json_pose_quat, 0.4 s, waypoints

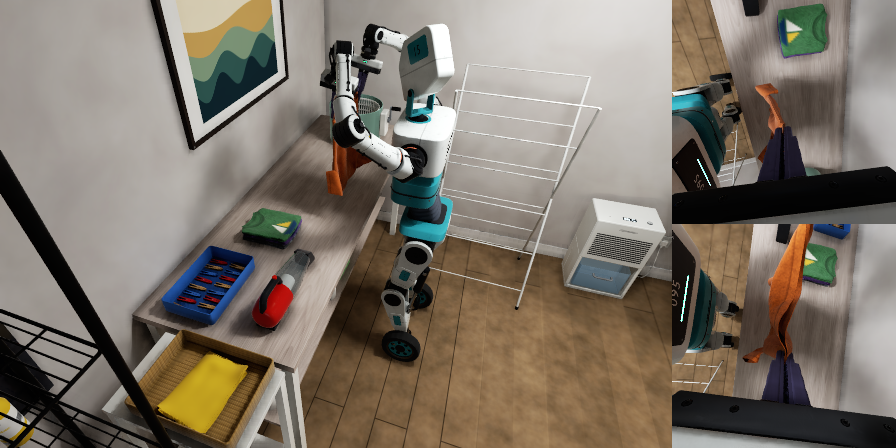R 357 -92 464, 18 22 -96, 98 -1 18, 3. L 366 147 482, 18 -18 -97, 98 2 18, 3. Base. Camera -153 1513 1111, 28 -73 -62, -94 -35 0
{"right": {"position": [0.357, -0.092, 0.464], "rotation": [0.013, -0.697, -0.703, -0.144], "gripper": 0.003}, "left": {"position": [0.366, 0.147, 0.482], "rotation": [0.129, 0.699, 0.703, 0.001], "gripper": 0.003}, "base": [0.000, 0.000, 0.000]}

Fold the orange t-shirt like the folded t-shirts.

{"right": {"position": [0.360, -0.103, 0.481], "rotation": [-0.018, -0.692, -0.710, -0.126], "gripper": 0.000}, "left": {"position": [0.358, 0.147, 0.483], "rotation": [0.121, 0.704, 0.700, 0.019], "gripper": 0.000}}
